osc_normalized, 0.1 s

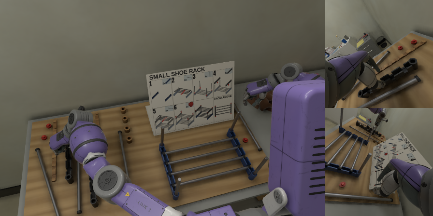R 583 -243 167, 0 0 -100, 34 94 -1, 11, tips 15 28 124, 15 65 126, 7 43 74, -10 40 66. L 595 587 87, 0 0 -100, 0 -100 0, 18, tips 15 -24 125, 15 -70 125, 6 -43 74, -10 -40 66. Base. Camera 18 352 982, 60 -19 -77, -26 -96 3

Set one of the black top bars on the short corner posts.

[0.000, 0.000, 0.000, 0.000, 0.000, 0.000, 0.78, 0.000, 0.000, 0.000, 0.000, 0.000, 0.000, 0.000, 0.000, 0.000, 0.000, 0.000, 0.000, 0.002, 0.002, -0.052, 0.000, 0.000, 0.000, 0.62, 0.000, 0.000, 0.000, 0.000, 0.000, 0.000, 0.000, 0.000, 0.000, 0.000, 0.000, 0.000, 0.000, 0.000, 0.000]
